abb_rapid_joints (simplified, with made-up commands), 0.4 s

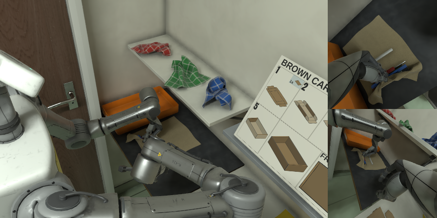R joints 76 36 -89 124 -154 64 -99, 456 46 164, 11 8 -99, 76 63 14, 26, tips 15 29 135, 25 71 135, 7 71 135, -11 72 132. L joints 23 22 -10 88 26 -104 14, 561 340 37, -59 1 -81, -81 2 59, 0, tips 17 -44 136, 26 -55 136, 6 -55 135, -11 -51 131. Torso joints 816. Base. Camera 96 -624 1108, 39 67 -64, 86 -51 -1
T_ROB_R: MoveAbsJ [75.7,35.7,-89.4,123.7,-153.7,64.0,-99.0], v10, fine, tool0;
T_ROB_R: g_MoveTo 25.8;
T_ROB_R: Set_thumb [15.0,29.3,134.5];
T_ROB_R: Set_index [25.3,71.3,135.5];
T_ROB_R: Set_middle [6.7,71.3,135.1];
T_ROB_R: Set_ring [-11.2,72.2,131.5];
T_ROB_L: MoveAbsJ [22.6,21.9,-9.6,87.7,25.8,-104.1,13.6], v10, fine, tool0;
T_ROB_L: g_MoveTo 0.0;
T_ROB_L: Set_thumb [17.3,-44.4,136.2];
T_ROB_L: Set_index [26.0,-55.0,135.9];
T_ROB_L: Set_middle [6.2,-54.8,135.2];
T_ROB_L: Set_ring [-11.1,-51.4,131.4];
Set_torso [815.9];
Set_base [0.0,0.0,0.0];

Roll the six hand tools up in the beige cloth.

T_ROB_R: g_MoveTo 25.7;
T_ROB_R: Set_thumb [15.1,30.0,133.8];
T_ROB_R: Set_index [25.6,71.6,135.8];
T_ROB_R: Set_ring [-11.1,72.3,131.7];
T_ROB_L: MoveAbsJ [22.3,21.9,-9.3,88.9,25.5,-103.4,13.7], v20, fine, tool0;
T_ROB_L: Set_thumb [19.8,-64.9,129.2];
T_ROB_L: Set_index [23.1,-44.1,131.9];
T_ROB_L: Set_middle [6.2,-49.8,133.2];
T_ROB_L: Set_ring [-11.1,-51.6,131.4];
Set_base [0.0,-0.2,0.0];
